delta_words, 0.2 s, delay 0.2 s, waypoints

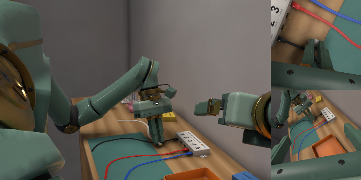R 172 185 476, -13 37 92, 97 23 5, 110. L 67 376 780, 17 94 -29, -87 1 -50, 9. Camera 403, 0 27 96, 100 0 0

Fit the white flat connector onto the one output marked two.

R right 0 tipaway 0 L right 8 up 6 away 2 ccw 18 close 9
